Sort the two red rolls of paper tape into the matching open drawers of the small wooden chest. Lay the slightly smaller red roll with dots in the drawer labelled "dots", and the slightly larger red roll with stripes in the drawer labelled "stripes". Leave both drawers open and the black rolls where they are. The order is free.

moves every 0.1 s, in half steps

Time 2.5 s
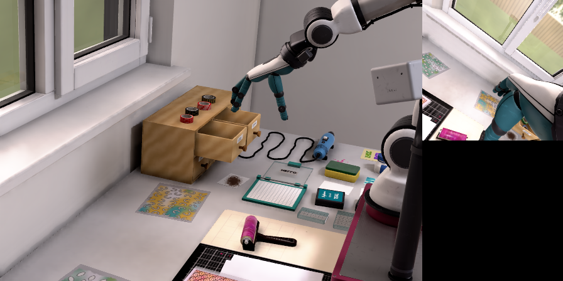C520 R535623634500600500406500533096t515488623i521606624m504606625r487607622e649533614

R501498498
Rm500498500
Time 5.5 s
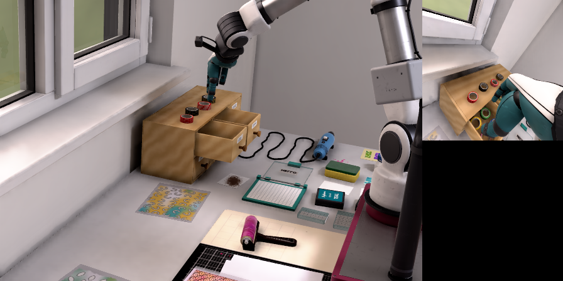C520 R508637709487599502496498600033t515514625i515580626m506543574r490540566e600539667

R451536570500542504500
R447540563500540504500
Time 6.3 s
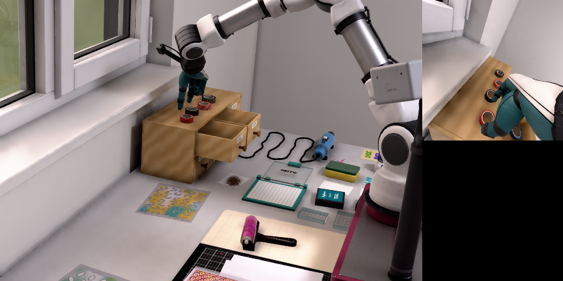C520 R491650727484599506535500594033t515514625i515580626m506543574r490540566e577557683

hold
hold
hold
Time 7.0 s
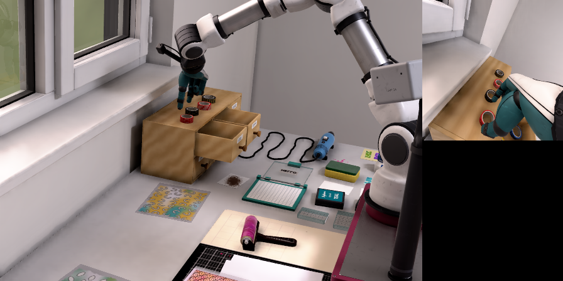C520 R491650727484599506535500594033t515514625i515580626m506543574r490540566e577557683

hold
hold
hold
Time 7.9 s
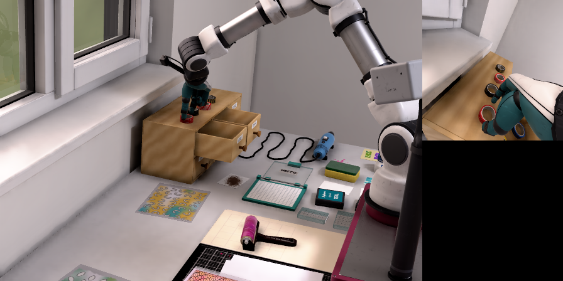C520 R494658727484599506535500594027t515518625i515576626m506543574r490540566e576559686

R501518498t500505500i500494500
R501510498t500505500i500494500
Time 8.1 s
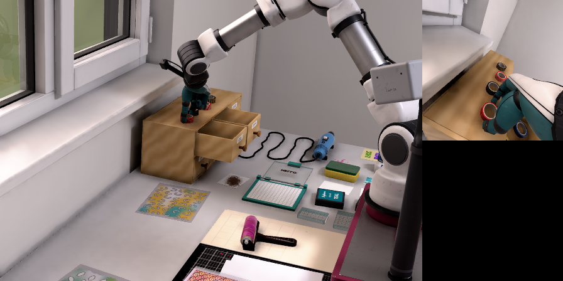C520 R494661727484599506535500594022t515521625i515573626m506543574r490540566e576560686

Rt500505500i500494500
Rt500502499i500497499
Rt501506498i501493498m500500499r500500499
Rt501511497i501489497m500500497r500500497
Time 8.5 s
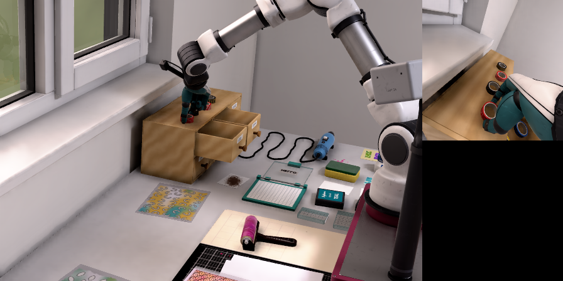C520 R494661727484599506535500594020t515522624i515571625m506543573r490540565e575560686

R502496496t501513498i501488498
R504490497t501512498m500500497r500500497
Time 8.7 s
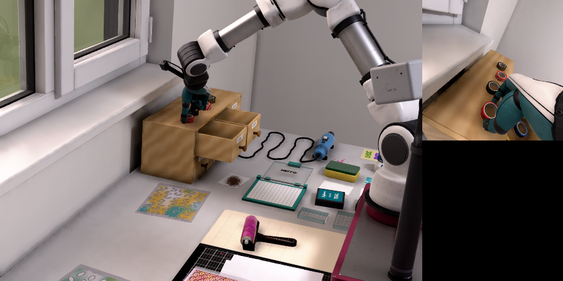C520 R494661727484599506535500594019t515523624i515571625m506543571r490540563e575560686

R506480496m500500497r500500497
R513468495m500500497
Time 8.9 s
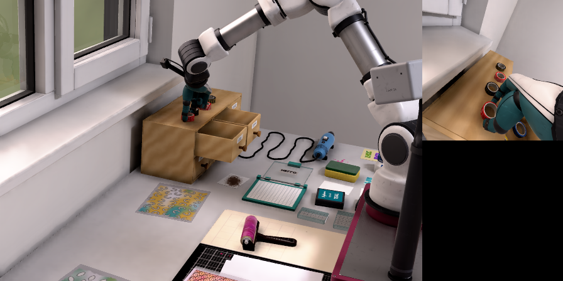C520 R494659727484599506535500594019t515523624i515571626m506543569r490540561e576559686

R527460491m500500497r500500497
R547460485497500492500
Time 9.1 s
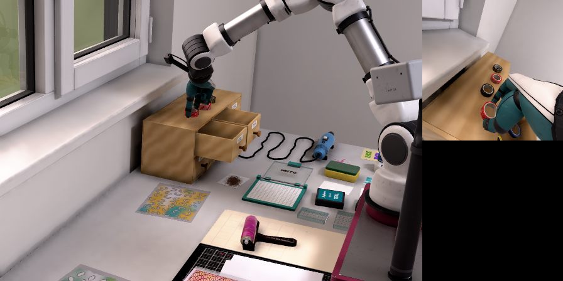C520 R496656727484599506535500593019t515523624i515571626m506543568r490540560e579557684

R564466482494500484500m500500497r500501497
R576484481491500478500e532478493
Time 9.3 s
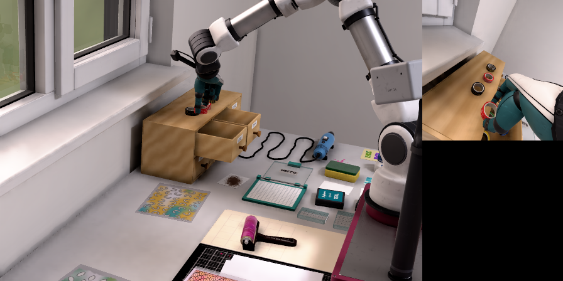C520 R503653725489599504535500594019t515523624i515571626m506543566r490540559e582553682

R576504481490500475500m500500497r500501498e524488501
R563524484492500476500e506502510
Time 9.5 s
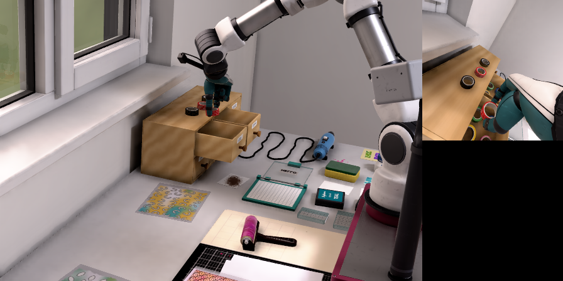C520 R511653723497600501535500594019t515523624i515571626m506543565r490541557e585551682

R546536487493500479500
R526534492494500484500t500511497i502488497m500501499r500501499
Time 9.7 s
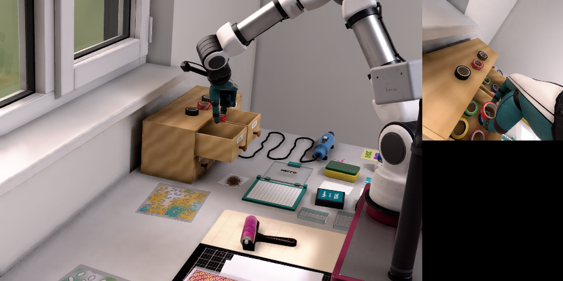C520 R517658722507600498535500594019t515523624i515571626m506543564r490541557e585552683

R511522496496500489500
R502510496
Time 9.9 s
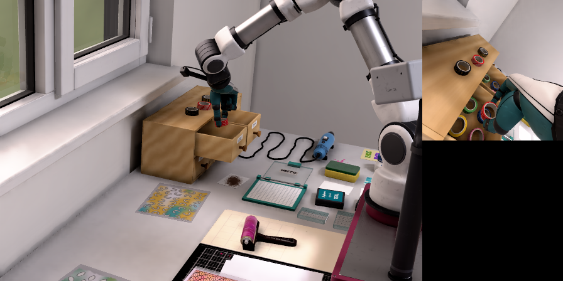C520 R518660722510599497535500594020t515522624i516570625m506544563r490542556e584554684

hold
hold
hold
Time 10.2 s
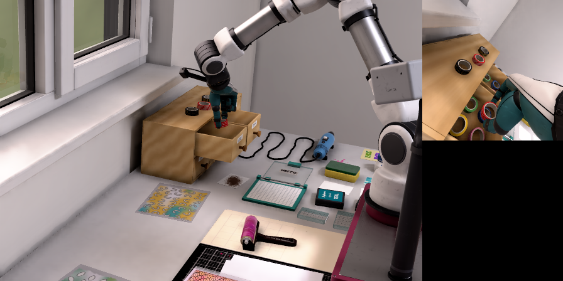C520 R518661722510599496535500594020t514522624i516570625m506544563r490542556e583554684

R500514496497500492500
R500534496493500483500
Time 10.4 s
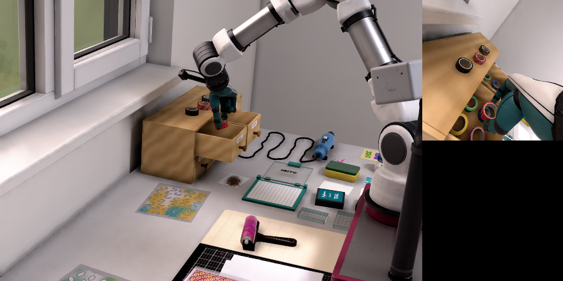C520 R518663721514599495535500594020t514522624i516570625m506544563r490542556e582555685

R497550496493500479500
R498552499493500481500e458550531
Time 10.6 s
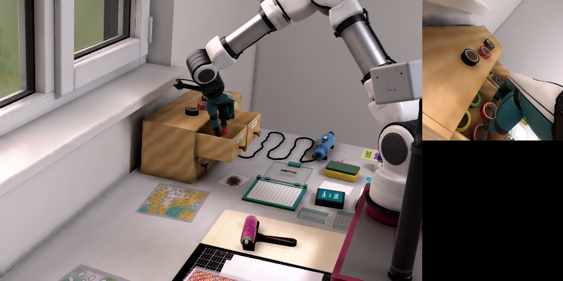C520 R517669721521597492535500594020t514522624i516570625m506544563r490542556e577560688

R498544499e470540526
R500532500
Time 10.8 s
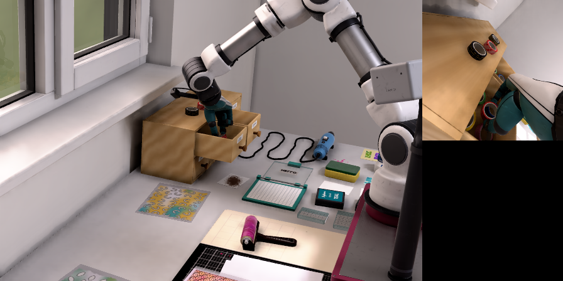C520 R518673721524597491535500594020t514522624i516570625m506544563r490542556e574564690

R496518498503500504500
R494510499503500508500
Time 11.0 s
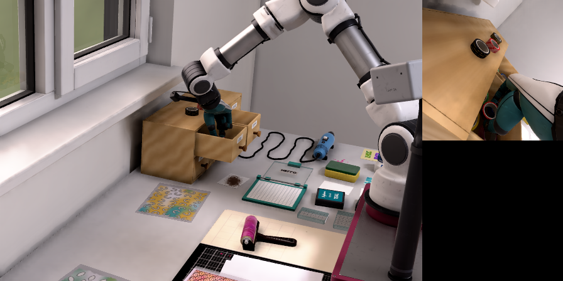C520 R517675722522597492535500594020t514522624i516570625m506544563r490542556e573565691

R494506499506498516500
R497506501510500525500
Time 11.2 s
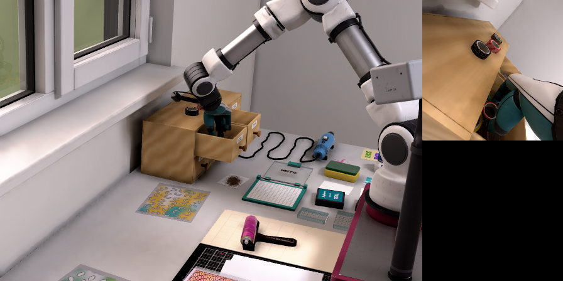C520 R516677722516599494535500594020t514522624i516570625m506544563r490542556e574565691

R501506498514500531500
R505504498512500535500t502512498i501490498m500501500r500501500e527476491
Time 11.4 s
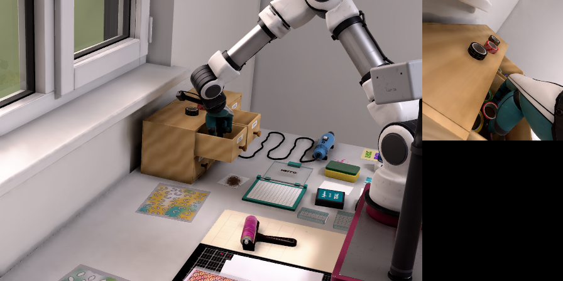C520 R515678722505600499535499594020t514522624i516570625m506544563r490542556e576562689

R509506495512500535500e528476493
R509504495512500530500
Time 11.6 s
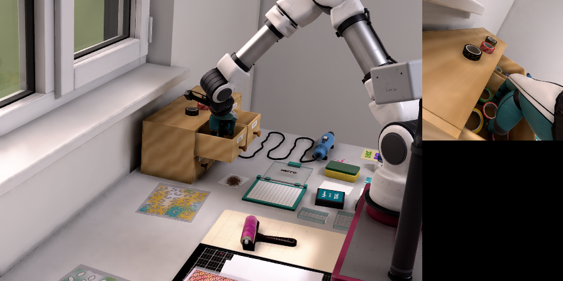C520 R516679722493600503535500594020t515523624i515570625m506545563r490543556e579560689

R508502493509500522500
R506500496504500515500t501509498i501492498
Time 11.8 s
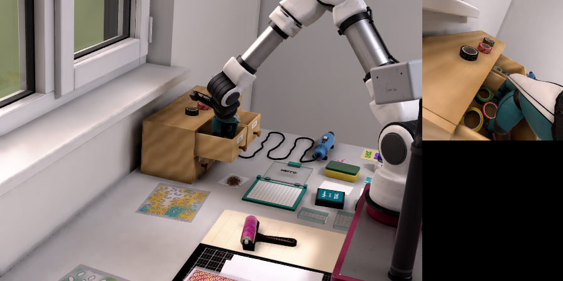C520 R516679722486599506535500594020t515523624i515570625m506545563r490543556e580558687

R504500497503500508500t500503500i500497500
Rt500499500i500501500
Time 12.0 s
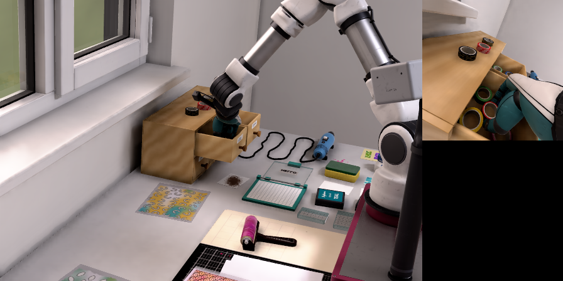C520 R516679722483598506535500594021t515522624i515571625m506545563r490543556e581557687

Rt500497500i500503500
Rt500495500i500505500
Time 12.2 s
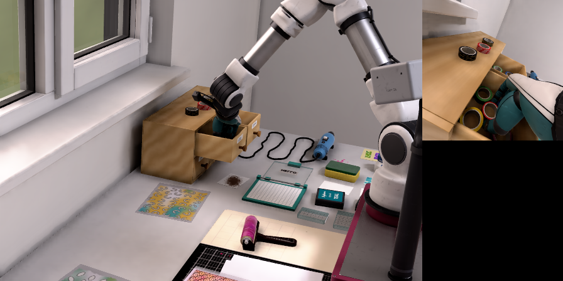C520 R516679722483598506535500594024t515520624i515573626m506545563r490543556e581557687

Rt500495500i500506500m500499505r500498504
Rt500497500i500503500m500498507r500497506
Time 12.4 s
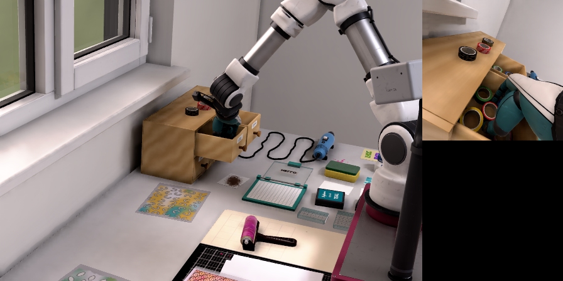C520 R516679722483598506535500594029t515517624i515577626m506544566r490542558e581557687

Rm500498507r500497507
Rm500500506r500499506
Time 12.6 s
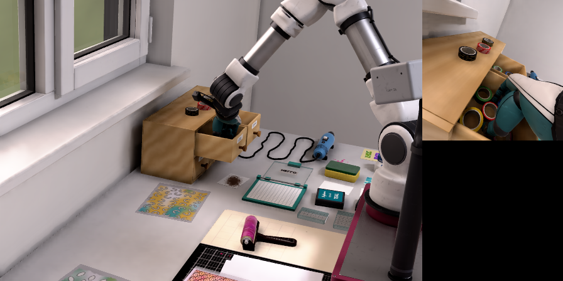C520 R516679722483598506535500594028t515517624i515577626m506543570r490540562e581557687

Rm500500504r500500504
Rm500500503
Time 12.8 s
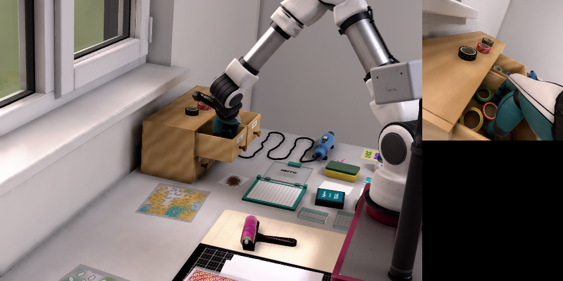C520 R516679722483598506535500594029t515517624i515577626m506543573r490540565e581557687

Rr500500501
hold
R501494498
R501484498
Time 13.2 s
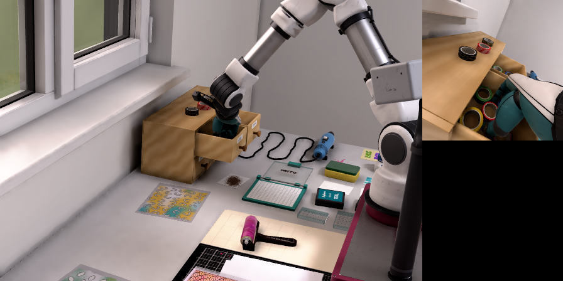C520 R516679722483598506535500594029t515517624i515577626m506543574r490540566e581557687

R501470498
R501448498
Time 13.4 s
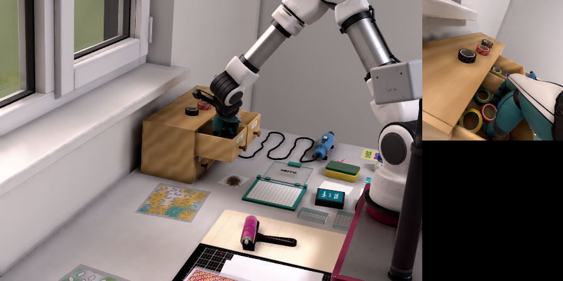C520 R516677722483598506535500594029t515517624i515577626m506543574r490540566e582556686

R502426501t500496500i500504500
R500404509e543462470
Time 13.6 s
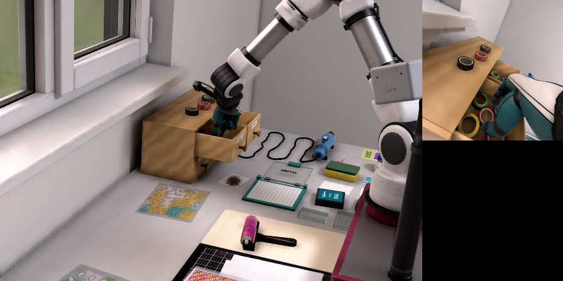C520 R516672722483598507535500594029t515517624i515577626m506543574r490540566e585552683

R497396521t500496500i500504500e545466475
R493402543
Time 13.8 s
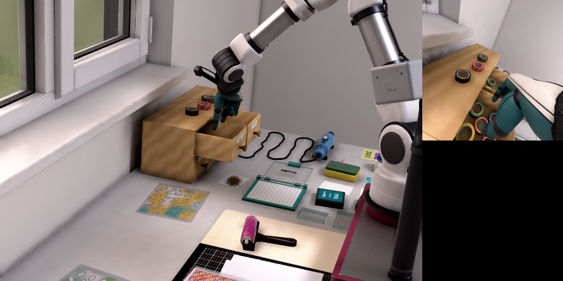C520 R516660724483598507535500594034t515513624i515581626m506543574r490540566e590548680

R488418563
R484446583
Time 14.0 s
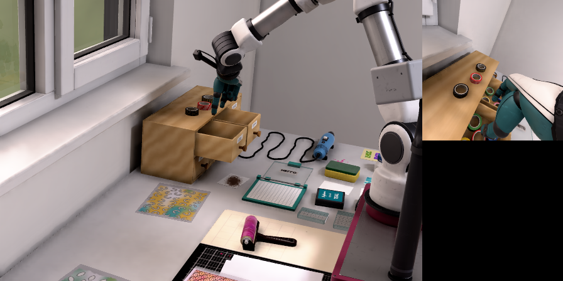C520 R515651730483598506535500594035t515512624i515581626m506543574r490540566e593547679

R482466598500500500500
R478494601e486542557
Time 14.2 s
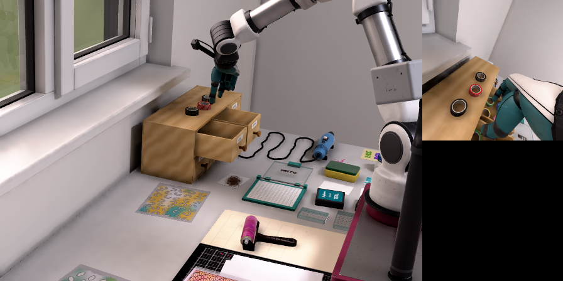C520 R513648741484599506535500594035t515512624i515581626m506543574r490540566e592549683

R475510599e480550564
R476524582
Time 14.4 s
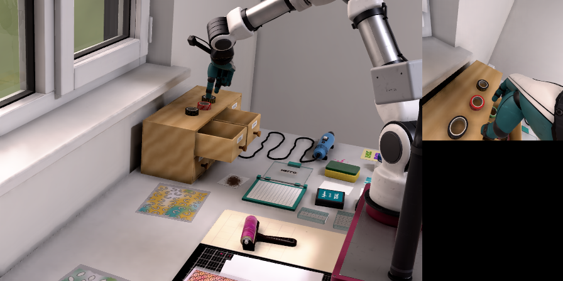C520 R510649751484599506535500594035t515512624i515581626m506543574r490540566e591554690

R478528556
R483524532
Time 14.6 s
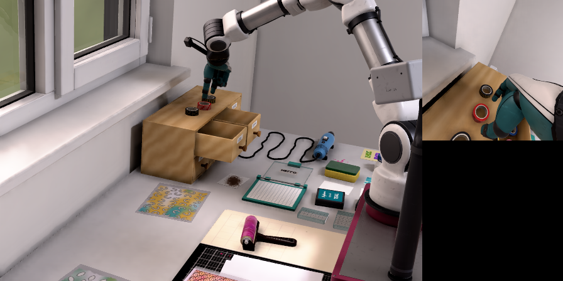C520 R508652758484599506535500594035t515512624i515581626m506543574r490540566e588559694

R489516514
R496506503
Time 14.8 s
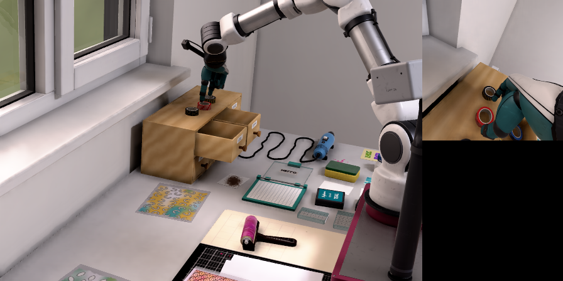C520 R506654760484599506535500594035t515512624i515581626m506543574r490540566e586561695

hold
hold
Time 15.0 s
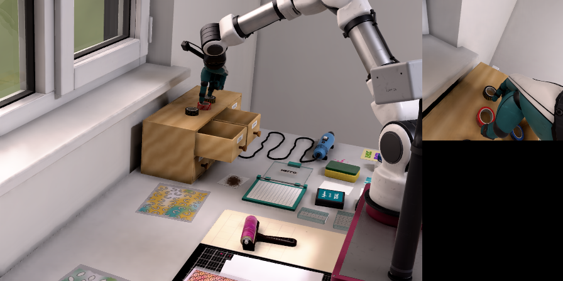C520 R506655760484598506535500594035t515512624i515581626m506543574r490540566e586561696

hold
R499506497
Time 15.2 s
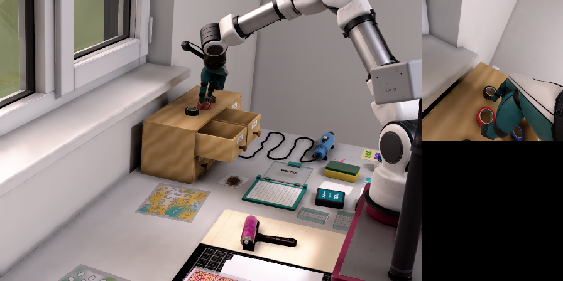C520 R506655760483598506535500594035t515512624i515581626m506543574r490540566e586561696

R499518497t500506500i500495500
R499524497
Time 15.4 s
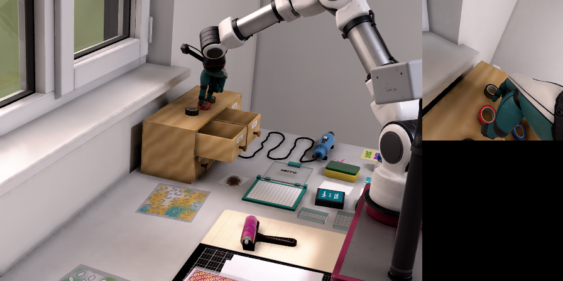C520 R506658760484598506535500594031t515515624i515579626m506543574r490540566e585562696

R501522498i500495500
R502514496t500504500i500495500
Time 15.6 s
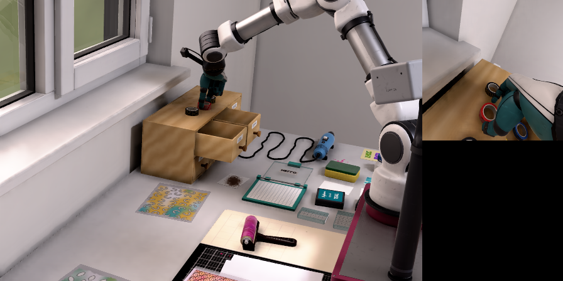C520 R506660760484598506535500594027t515518624i515576626m506543574r490540566e585563697

R502508496t500503500i500494500
Rt500503500i500494500
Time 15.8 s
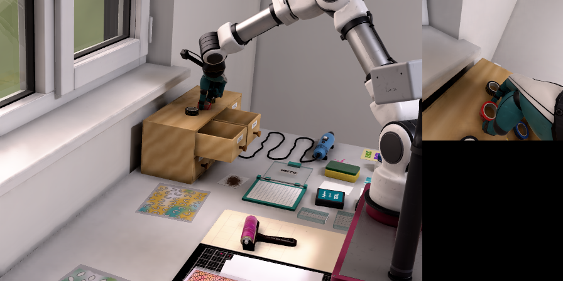C520 R506661760484598506535500594025t515519624i515574626m506543574r490540566e584563697

Rt500499500i500498500
Rt500505499i500495499
Rt501509499i501491498m500500497r500500497
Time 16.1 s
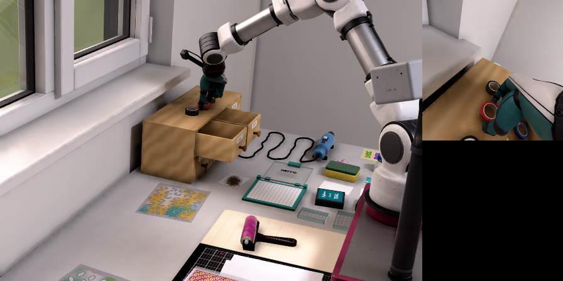C520 R506661760484598506535500594025t515519624i515573626m506543574r490540566e584563697

R501496498t501512498i501489497
R501490498m500500497r500500497
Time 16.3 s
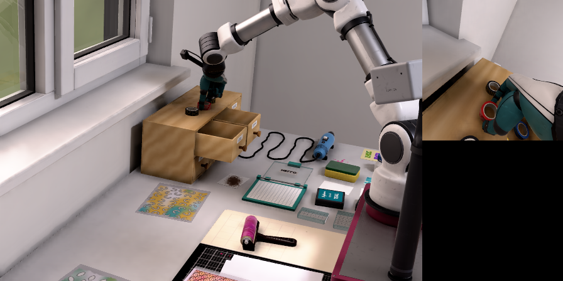C520 R506661760484598506535500594023t515519624i515572625m506543571r490540563e584564697

R504482497t501513498i501489498m500500497r500500497
R514468494m500500497
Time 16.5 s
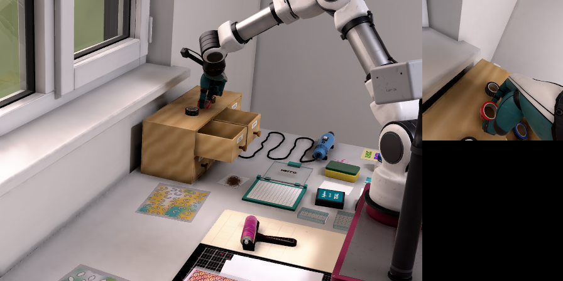C520 R506659760484598506535500594023t515520624i515572625m506543569r490540561e584563696

R527460491499500497500m500500497r500500497e527478491
R549458486497500492500e535472488
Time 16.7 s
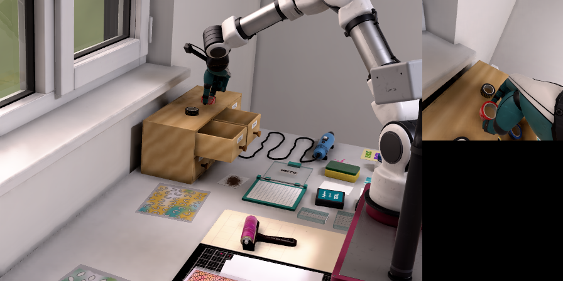C520 R508656759484599506535500594022t515520624i515572625m506543568r490540560e587560695

R567468481494500484500t500511498i501488498m500500497r500501497e536472486
R575484478491500478500
